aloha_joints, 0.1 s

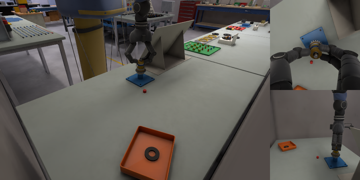R joints 112 -10 138 128 42 -7 126, 514 -436 105, 0 0 -100, 79 62 0, 23, tips 0 -24 157, 15 19 159, -15 25 160. Torso joints 847. Base. Camera 771 -1142 425, -31 77 -55, 93 38 0
[1.953, -0.166, 2.413, 2.240, 0.733, -0.116, 2.195, 0.15, 0.000, -0.024, 0.157, 0.015, 0.019, 0.159, -0.015, 0.025, 0.160, 0.847, 0.000, 0.000, 0.000]

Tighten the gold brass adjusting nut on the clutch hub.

[1.954, -0.153, 2.411, 2.238, 0.732, -0.111, 2.243, 0.05, 0.000, -0.010, 0.150, 0.015, 0.007, 0.152, -0.015, 0.006, 0.152, 0.846, 0.000, 0.000, -0.001]
